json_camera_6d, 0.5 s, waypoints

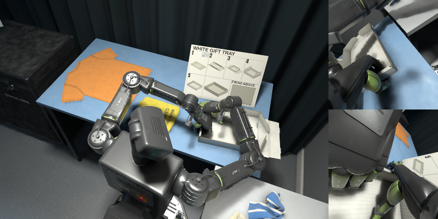R 246 49 1368, 3 60 80, -83 -43 35, 96, tips 15 -36 106, 21 130 107, 4 130 108, -13 131 105, -30 124 85. L 190 123 1282, -14 59 80, -96 -28 3, 25, tips 15 -26 123, 20 -67 125, 5 -66 124, -12 -67 121, -27 -69 109. Base. Camera 1892, 1 -63 -78
{"right": {"position": [0.246, 0.049, 1.368], "rotation": [-0.554, 0.672, -0.492, -0.832, -0.429, 0.352], "gripper": 0.096, "thumb": [0.015, -0.036, 0.106], "index": [0.021, 0.130, 0.107], "middle": [0.004, 0.130, 0.108], "ring": [-0.013, 0.131, 0.105], "little": [-0.030, 0.124, 0.085]}, "left": {"position": [0.190, 0.123, 1.282], "rotation": [-0.240, 0.759, -0.605, -0.961, -0.276, 0.035], "gripper": 0.025, "thumb": [0.015, -0.026, 0.123], "index": [0.020, -0.067, 0.125], "middle": [0.005, -0.066, 0.124], "ring": [-0.012, -0.067, 0.121], "little": [-0.027, -0.069, 0.109]}, "base": [0.000, 0.000, 0.000]}

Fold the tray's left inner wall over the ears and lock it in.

{"right": {"position": [0.253, 0.049, 1.359], "rotation": [-0.564, 0.634, -0.529, -0.825, -0.408, 0.390], "gripper": 0.096, "thumb": [0.015, -0.036, 0.106], "index": [0.021, 0.130, 0.107], "middle": [0.004, 0.130, 0.109], "ring": [-0.013, 0.131, 0.105], "little": [-0.030, 0.117, 0.092]}, "left": {"position": [0.191, 0.122, 1.282], "rotation": [-0.240, 0.759, -0.606, -0.960, -0.277, 0.033], "gripper": 0.034, "thumb": [0.015, -0.022, 0.124], "index": [0.021, -0.071, 0.125], "middle": [0.004, -0.071, 0.125], "ring": [-0.012, -0.072, 0.121], "little": [-0.027, -0.074, 0.109]}, "base": [0.000, 0.000, 0.000]}
